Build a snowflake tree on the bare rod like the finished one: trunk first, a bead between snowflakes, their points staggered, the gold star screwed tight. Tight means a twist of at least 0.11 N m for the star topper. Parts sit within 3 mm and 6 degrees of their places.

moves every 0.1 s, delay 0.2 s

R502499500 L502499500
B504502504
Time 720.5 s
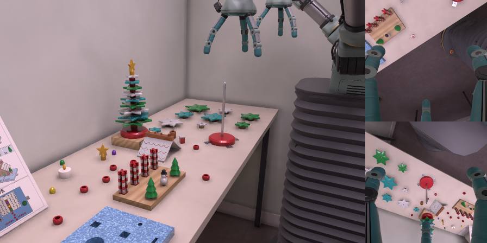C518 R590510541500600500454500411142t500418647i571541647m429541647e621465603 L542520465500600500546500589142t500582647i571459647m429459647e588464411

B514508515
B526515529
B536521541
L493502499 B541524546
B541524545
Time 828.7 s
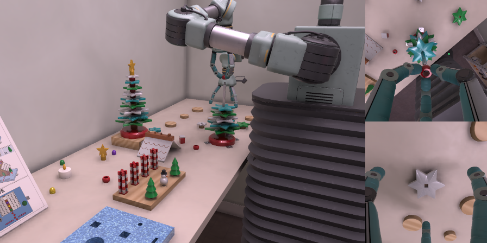C518 R562601642500600500449500414142t500418646i571541647m429541647e629525626 L545549538508599507560490579017t500517646i515492646m487492646e505505475

R500500499t500510501i492495500m508495500e496498500 L501500499501500502500
R500501499t500513500i490494499m510494500 L502501499502500504500
R500503498i491495499m509494499 L503502498502500505500
R501504498t500507499i492495499m509495499 L502502498502499505500
R501505498t500505500i490494500m510494500 L502503498t500492496i491507495m507506496
R500504499500500501500t500505500i490494500m511494500 L501505498
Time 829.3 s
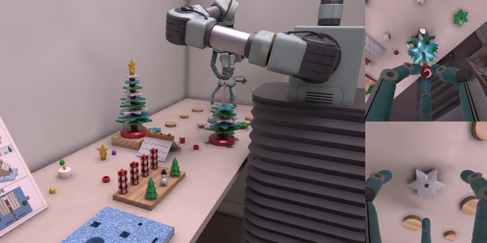C518 R562602642500600500448500414123t500431647i560535647m440535647e629525626 L545550538503600508561491579017t500517646i515492646m487492646e505504476

R500504499t500506500i489494500m511494500 L501508499500500501500
R500505499t500507500i490494500m510494500 L500510499
R500508499t500508500i490494500m511494500 L501511498
R500512499t500508500i490494500m511494500 L501510498
R501513498t500509500i491495500m505497500 L500506498
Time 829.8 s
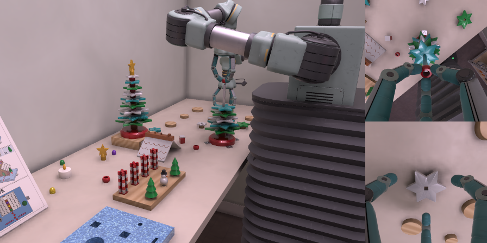C518 R562605642500600500448500414093t500440647i545526647m455526647e628526626 L545554538500600509560493579017t500517646i515492646m487492646e505506476

R501513498t500509500i496498500m504497500 L500502499
Rt500509500i496498500m503498500
Rt500503500i499499500m501499500
R500499499t500503500i492496499m507496499
Rt500503500i499499500m501499500
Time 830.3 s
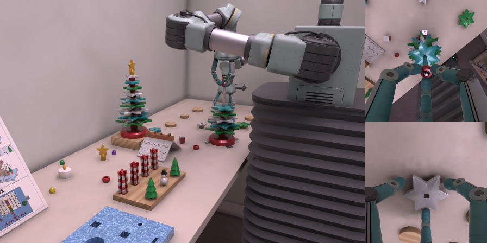C518 R562611642500600500448500414070t500454647i536521647m464520647e627528626 L545556538501600509561493579017t500517646i515492646m487492646e505508476

Rt500505500
Rt500505500i499499501m502499501 L501500499
Rt500505500i496498500m504498500 L501504498
Rt500505500 L501511498
Rt500506500i495497500m505498500 L500522498
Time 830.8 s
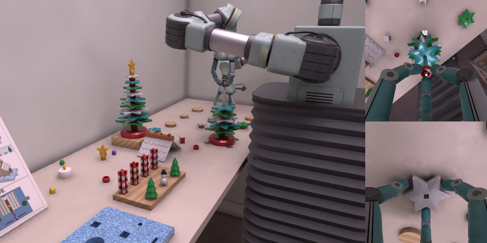C518 R562611642500600500448500414062t500459647i533519647m467519647e627528626 L545556538500600509561493579017t500517646i515492646m487492646e505508476

Rt500506500i495497500m505498500 L500530499
Rt500506500m504498500 L501535499
Rt500506500i499500500m500500499 L501534499
Rt500503499i495498499m504498499 L501527499
Rt500507497i489494496m511494496 L501517498
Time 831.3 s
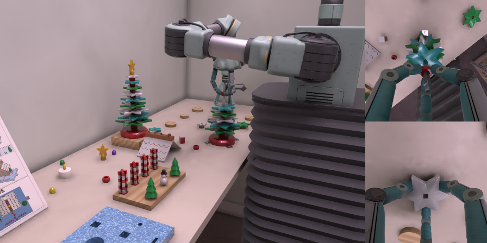C518 R562611642500600500448500414050t500467647i528516647m472516647e627528626 L545569538501600509561493579017t500517646i515492646m487492646e504517477

Rt500511496i483490493m517490494 L500508498
Rt500512496i483490493m517490494
hold
Rm516492494
hold
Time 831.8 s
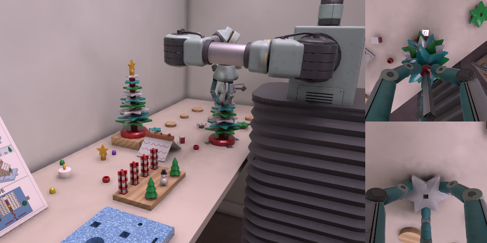C518 R562611642500600500448500414047t500468646i527515646m473515646e627528626 L545575538500600509561493579017t500517646i515492646m487492646e503521476

R501496498 L501498499t500494497i493505496m505505497
R501487498 L501497499t500498499i498502499m502502499e501504502
R500475498 L501496499t500501500i501500500m499499500
R499461498500497500500 L501493499t500502500i502499500m498499500
R499453497500494500500 L500490499t500503500i503498500m497498500
R499447496500491500500 L498481499t500504500i504498500m497498500
R498446495500488500500 L494473498t500504500i505497500m495497500
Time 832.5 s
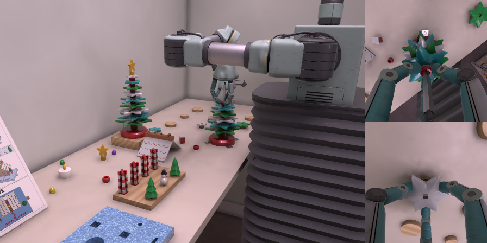C518 R562602642499600500450500413047t500468646i527515646m473515646e629523626 L546574538501600509561493579021t500520646i516491646m485491646e504521477

R496446493500485499500 L479462497500497500500
R494446491500483499500 L462456496500493499500t500502500
R493446490500482499500 L444456493499489499500m498499501
R493446489500481500500 L434463488499486499500t500501501
R493447487500479500500e490474496 L428472482499484499500
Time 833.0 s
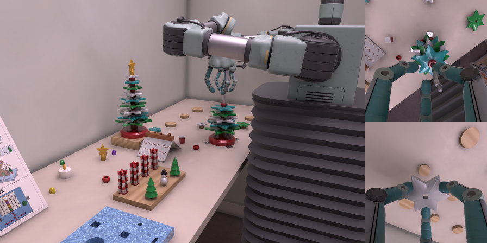C518 R560577640500600500471500404047t500468646i527515646m473515646e629514626 L536559538501600509556492582032t500524646i522488646m480488646e502508469

R492448486500477500500e488470494 L426481477499482499500
R491448484500477500500e486470493 L426489471499480499500
R490449482500477499500m517493494 L428496465498478499500
R490450480501477499500 L431503459498476499500
R489451478501478500500 L435509455498475499500
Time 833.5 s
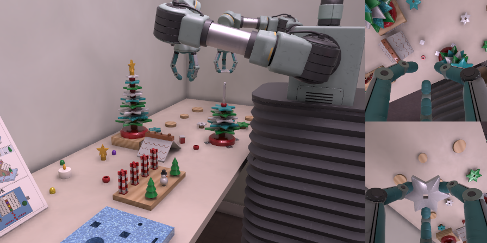C518 R556553634499600500506500400047t500468646i527515646m473515646e626501623 L502549527501600507530493595034t500525647i522488646m478488647e498502452

R489452476500479500500 L439515451498474500500e493515468
R489453473500481500500 L444520447498473500500e494518467
R488456470500482500500 L449526444498473500500
R487458467500484500500 L454530441498474500500
R487462463500486499500 L459535440498475500500
